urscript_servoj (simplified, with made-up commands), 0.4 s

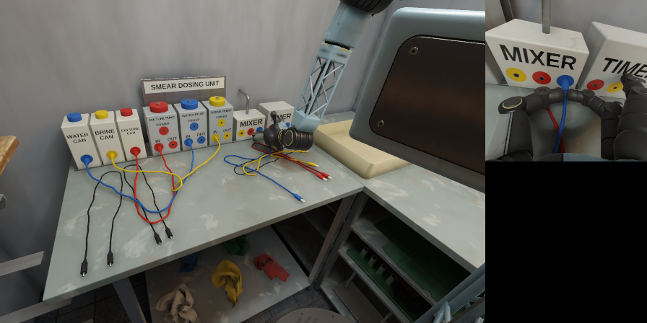R joints 42 89 11 95 -17 -69 69, 743 -349 849, 87 -32 -37, -29 -95 13, 2, tips 0 -15 158, 30 105 171, 0 10 161, -30 105 171. Torso joints 803. Camera 119 391 1332, 59 -58 -56, -67 -74 7
servoj([0.7257, 1.5620, 0.1918, 1.6642, -0.2889, -1.2112, 1.2048])
rq_move(252)
set_thumb([0.000, -0.015, 0.158])
set_index([0.030, 0.105, 0.171])
set_middle([0.000, 0.010, 0.161])
set_ring([-0.030, 0.105, 0.171])
set_torso([0.803])

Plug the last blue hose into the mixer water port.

servoj([0.7266, 1.5656, 0.1911, 1.6608, -0.2894, -1.2122, 1.2054])
rq_move(231)
set_thumb([0.000, -0.022, 0.158])
set_index([0.030, 0.124, 0.158])
set_middle([0.000, 0.019, 0.160])
set_ring([-0.030, 0.124, 0.157])
